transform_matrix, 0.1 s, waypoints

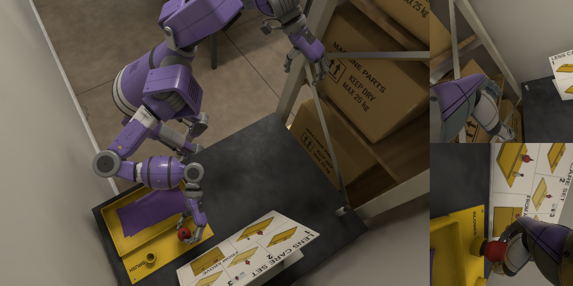R 184 -616 71, -51 -67 -54, 80 -60 -1, 39, tips 14 19 124, 22 74 125, 3 73 125, -12 70 121. L 496 -178 443, 5 -10 -99, -89 45 -9, 74, tips 15 -2 124, 21 -92 126, 4 -92 125, -13 -92 122. Base. Camera 315 -762 1110, -6 44 -90, 99 12 -1
right matrix: 0.318 0.799 -0.511 0.184 0.436 -0.601 -0.670 -0.616 -0.842 -0.010 -0.539 0.071; gripper: 0.039; thumb: 0.014 0.019 0.124; index: 0.022 0.074 0.125; middle: 0.003 0.073 0.125; ring: -0.012 0.070 0.121
left matrix: -0.459 -0.887 0.048 0.496 -0.886 0.452 -0.100 -0.178 0.067 -0.088 -0.994 0.443; gripper: 0.074; thumb: 0.015 -0.002 0.124; index: 0.021 -0.092 0.126; middle: 0.004 -0.092 0.125; ring: -0.013 -0.092 0.122
base: 0.000 0.000 0.000

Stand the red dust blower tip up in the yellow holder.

right matrix: 0.317 0.800 -0.510 0.184 0.428 -0.600 -0.675 -0.616 -0.846 -0.004 -0.533 0.069; gripper: 0.025; thumb: 0.014 0.028 0.122; index: 0.021 0.068 0.124; middle: 0.004 0.069 0.124; ring: -0.012 0.071 0.121
left matrix: -0.459 -0.887 0.048 0.496 -0.886 0.453 -0.100 -0.177 0.067 -0.088 -0.994 0.443
